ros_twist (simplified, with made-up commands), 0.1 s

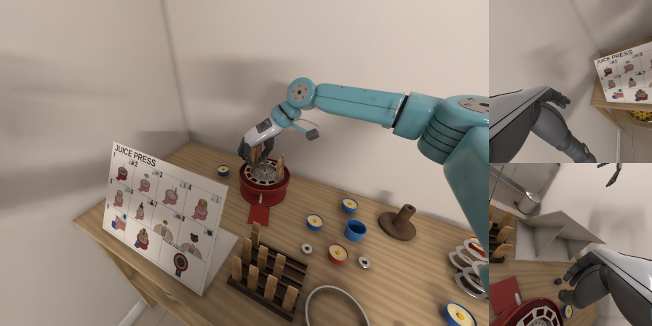R 566 -222 1084, 23 -3 -97, 13 99 0, 18, tips 15 30 124, 21 63 126, 4 64 126. L 430 387 1268, 0 0 -100, -100 0 0, 96, tips 15 12 123, 21 -106 124, 4 -106 125. Base. Head -20 37. Camera 133 -30 1429, 75 -27 -60, -34 -94 0

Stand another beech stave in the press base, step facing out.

right_twist: {linear: {x: -0.236, y: 0.077, z: -0.093}, angular: {x: 0.00, y: 0.03, z: 1.39}}
right_gripper: {position: 0.018}
right_thumb: {thumb_x: 0.000, thumb_y: 0.000, thumb_z: 0.000}
right_index: {index_x: 0.000, index_y: 0.000, index_z: 0.000}
right_middle: {middle_x: 0.000, middle_y: 0.000, middle_z: 0.000}
left_twist: {linear: {x: 0.000, y: 0.000, z: 0.000}, angular: {x: 0.00, y: 0.00, z: 0.00}}
left_gripper: {position: 0.096}
left_thumb: {thumb_x: 0.000, thumb_y: 0.000, thumb_z: 0.000}
left_index: {index_x: 0.000, index_y: 0.000, index_z: 0.000}
left_middle: {middle_x: 0.000, middle_y: 0.000, middle_z: 0.000}
cmd_vel: {linear: {x: 0.000, y: 0.000}, angular: {z: 0.00}}
head: {pan: 0.00, tilt: 0.00}
